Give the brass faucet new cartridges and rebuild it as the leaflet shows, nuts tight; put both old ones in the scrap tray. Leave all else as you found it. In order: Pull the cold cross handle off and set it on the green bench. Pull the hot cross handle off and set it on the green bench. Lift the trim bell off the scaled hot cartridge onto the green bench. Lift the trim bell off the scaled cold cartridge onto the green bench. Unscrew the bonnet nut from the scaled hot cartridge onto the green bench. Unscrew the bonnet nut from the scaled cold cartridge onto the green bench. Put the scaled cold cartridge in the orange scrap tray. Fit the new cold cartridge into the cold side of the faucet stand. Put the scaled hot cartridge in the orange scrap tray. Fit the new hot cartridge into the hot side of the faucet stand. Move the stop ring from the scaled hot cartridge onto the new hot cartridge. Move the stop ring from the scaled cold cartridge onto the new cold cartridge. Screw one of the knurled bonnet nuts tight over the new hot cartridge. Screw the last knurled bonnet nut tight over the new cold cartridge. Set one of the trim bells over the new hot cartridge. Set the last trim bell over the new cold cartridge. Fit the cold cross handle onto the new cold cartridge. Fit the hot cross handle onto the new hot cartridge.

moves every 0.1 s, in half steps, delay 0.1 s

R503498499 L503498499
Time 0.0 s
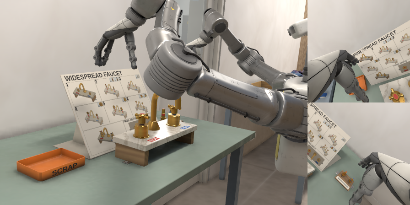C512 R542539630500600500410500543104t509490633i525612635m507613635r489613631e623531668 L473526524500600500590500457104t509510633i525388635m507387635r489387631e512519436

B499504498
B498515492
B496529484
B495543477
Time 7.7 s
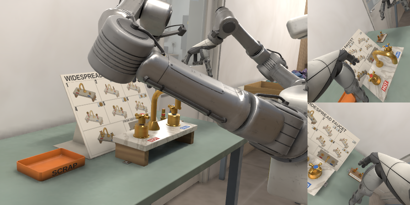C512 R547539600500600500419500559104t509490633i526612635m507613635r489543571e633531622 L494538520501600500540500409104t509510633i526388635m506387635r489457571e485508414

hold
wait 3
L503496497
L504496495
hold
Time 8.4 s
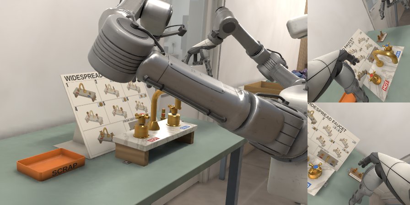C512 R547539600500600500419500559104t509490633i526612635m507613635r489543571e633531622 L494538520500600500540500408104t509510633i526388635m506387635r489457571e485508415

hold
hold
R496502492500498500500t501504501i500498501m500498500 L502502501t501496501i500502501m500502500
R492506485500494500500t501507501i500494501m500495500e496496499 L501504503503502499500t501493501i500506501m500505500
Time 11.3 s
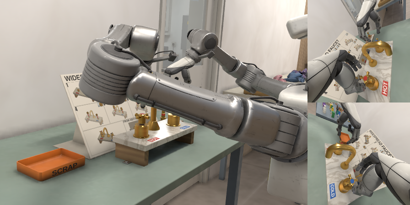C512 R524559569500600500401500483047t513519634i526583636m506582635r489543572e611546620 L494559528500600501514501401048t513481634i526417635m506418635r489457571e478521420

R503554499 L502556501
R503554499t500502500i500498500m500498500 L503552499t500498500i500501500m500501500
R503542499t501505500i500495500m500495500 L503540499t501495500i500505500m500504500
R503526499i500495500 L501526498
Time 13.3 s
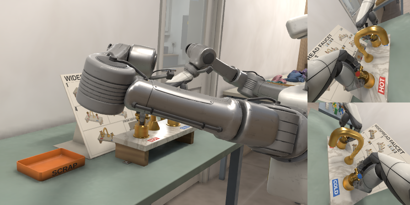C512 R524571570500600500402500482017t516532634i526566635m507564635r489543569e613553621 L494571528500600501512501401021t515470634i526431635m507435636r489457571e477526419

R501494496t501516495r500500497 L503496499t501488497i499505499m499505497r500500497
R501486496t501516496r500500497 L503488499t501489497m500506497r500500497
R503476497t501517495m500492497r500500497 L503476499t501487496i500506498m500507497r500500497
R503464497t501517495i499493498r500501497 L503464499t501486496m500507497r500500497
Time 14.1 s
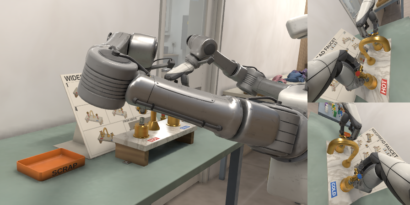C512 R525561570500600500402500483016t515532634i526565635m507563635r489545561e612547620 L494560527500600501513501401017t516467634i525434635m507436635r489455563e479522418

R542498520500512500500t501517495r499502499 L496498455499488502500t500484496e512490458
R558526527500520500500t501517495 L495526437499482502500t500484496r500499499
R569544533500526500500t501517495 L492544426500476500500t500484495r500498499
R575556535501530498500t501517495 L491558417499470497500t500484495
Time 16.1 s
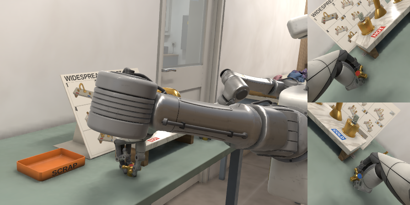C512 R559602587500600500408500540016t516532634i526565635m507563635r488547560e657557622 L488602490500600500564500423016t516467634i525433635m507436635r489453560e488529387

Rt500504499i500498499m500498499 Lt499496499i500502499m500502499
Rt500499500i500501500m500501500 L503502499t500501500i499500500m500499500
Li500499500
Rt500499500i500501500m500501500 Lt500501500i500499500m500499500
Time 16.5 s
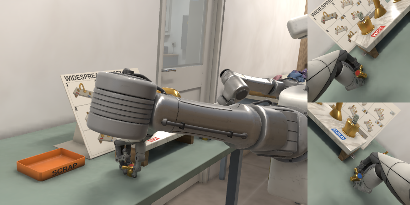C512 R559602587500600500408500540019t515531634i526566635m507564635r488547560e657557622 L488602490500600500564500423019t516468634i525432635m507435635r489453560e488529387

Ri500501500m500501500 Lt500501500i500499500m500499500
Rt500497500i500503500m500503500 Lt500503500i500497500m500497500
Rt499494500i500508500m500509500r500499503 Lt499508500i500492500m500490500r500502503
Rt499492500i500510500m500516499r500499505 Lt498513500i500487500m500484500r500501505
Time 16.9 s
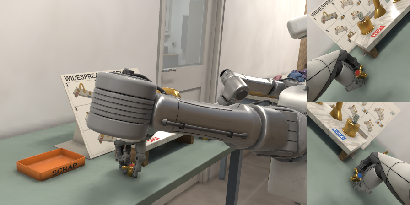C512 R559602587500600500408500540026t515527634i526570635m507569635r488546561e657557622 L488602490500600500564500423026t515471634i525428635m507430635r489453561e488529387

Rt498490500i500511500m500515499r500499506 Lt497516500i500487500m500485500r500501506
Rt499493500i500508500m500509500r501499506 Lt499509500r500501506
Rt499497500m500502501r501499505 Lt500501500r500501505
Rr500498504 Lt501496500i500501500r500502504
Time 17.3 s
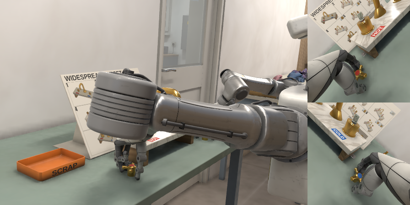C512 R559602587500600500408500540048t513518634i526582635m507583635r489545569e657557622 L488602490500600500564500423053t513484634i525416635m507416635r489455569e488529387

Rr500499502
hold
Lt500496500m500501500
Lt500492499i500503500m500504499r500499498
Lt501488499i500505500m500506499r500500497
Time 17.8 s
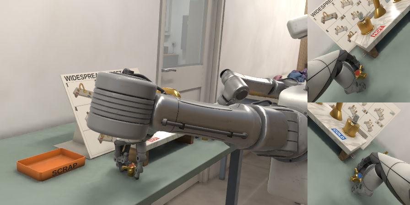C512 R559602587500600500408500540048t513518634i526582635m507582636r489544571e657557622 L488602490500600500564500423044t514478634i525418635m507417635r489456570e488529387

Lt500492499r500500497
R501496498 L502496501t499507501i501498500m500498501r500500503
Li501496500
L501496498r500500503
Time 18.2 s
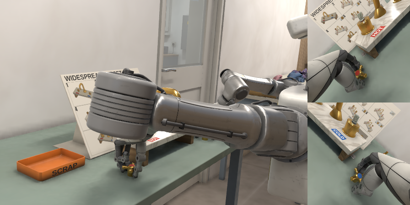C512 R559602587500600500408500540048t513518634i526582635m507582636r489544571e657557622 L488602490500600500564500423040t514476634i526420635m507419635r489456570e488529387

R502494501 L501494498
R503486499 L501486498
R503476499t500499500i500502500m500502500 L503476499t500502500i500499500m500499500
R501458498t499496500i500505500m500505500 L503458499t499505500i500496500m500495500
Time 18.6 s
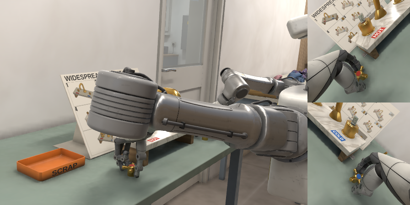C512 R559599587500600500408500540048t513518634i526583635m507583636r489544571e657556622 L488599490500600500564500423048t513481634i526417635m507418635r489456572e488528386

R498442499500502500500 L502442501
R492430493500504500500 L503430509500496500500
R479426487500506500500 L505426525500494500500
R457426478500508500500 L507426549500490500500
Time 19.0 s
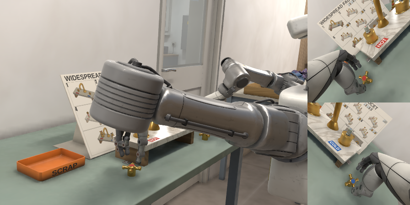C512 R557586586500600500409500543056t513515634i526587635m507587636r489544571e651551623 L489586492500600500566500425056t513485634i526414635m507413635r489456572e489524388

R437430467501510498500 L510428568500486500500
R424432461501514498500 L513432582500484500500e462470603
R423434458500514500500 L515434585500484500500e470464612
R424436456502514501500 L517436585500484500500e478464613
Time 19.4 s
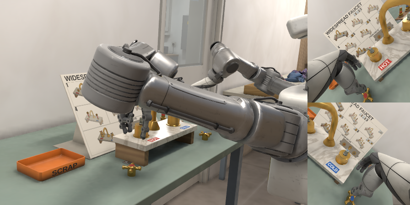C512 R542572579501600499414501550056t513515634i526587635m507587636r489544571e625546623 L490572508500600500574500432056t513485634i526414635m507413635r489456572e482518407

R427440458502514501500e393440472 L517438583502486501500
R434448462502512501500e419434472 L516448574501488503500
R445462470501508503500e445438474 L513464563499490502500
R457488476499506502500e460466481 L512488548
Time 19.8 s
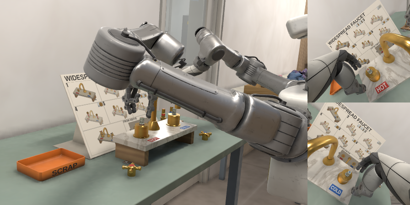C512 R530563572501600500418501557056t513515634i526587635m507587636r489544571e610536618 L493563522500600500579500439056t513485634i526414635m507413635r489456572e481513422

R471514484499504502500 L508514534502496501500
R486544491 L503544518
R495562496t500503500i500498501m500498500 L502562507t501497500i500502500m500502500
R501568498t501506500i500495500m500495500 L503568499t501494500i500505500m500505500
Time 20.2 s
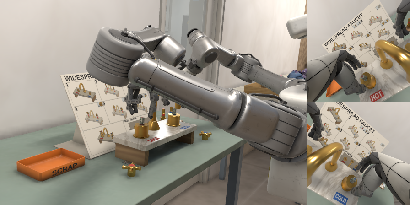C512 R524567569501600500419501559056t513515634i526587635m507587636r489544571e603533616 L494568528500600500581500441056t513485634i526414635m507413635r489456572e480513432

R503564499m500494500 L503564497t501494500
R503548497t501505500i500494500m500494500 L503548499t501496500i500505500m500505500
R503530499t501504500i500495500m500494500 L503530499t501496500i500504500m500505500
R503512499t500499500i500495500m500494500 L501512498t500501500i500504500m500505500
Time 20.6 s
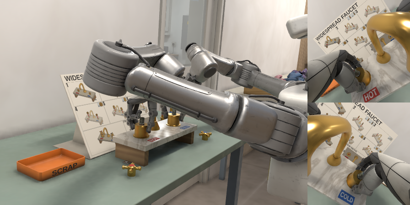C512 R524580569501600500419501559043t514521634i526580635m507580636r489544571e604541617 L494580528500600500581500441043t514479634i526420635m507420635r489456572e478520434

Ri500495500m500500499 Li500501500m500501500
Rt500504499i499499500m500498499 Lt500494499i499502500m500502499r500500499
Rt501513498i499498499m500496498r500500498 L503496499t501485498i499504500m500504499r500500497
R503496499t502519497i499494499m499492498r500500497 Lt501482497i499507499m500507498r500500497
Rt501518497i499492499m499491498r500500497 Lt501484497i499508498m500508498r500500497
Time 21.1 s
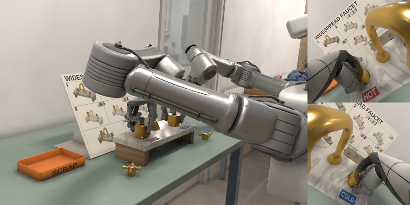C512 R524580569500600500419500559041t514521634i526578635m507579635r489544570e604541617 L494580528500600500581500441041t514478634i526421635m507421635r489456570e478520434

R500494500t501517497m500490498r500500497 L501496498t501484497i499511498m499510498r500500497
Rt501514497m500491498r500500497 Lt501483496m499510497r500500497
Rt500512498i499494499m500493498r500500497 L503496499t501483496r500500497
Rt500512498r500501497 Lt501483496i499509498r500499497
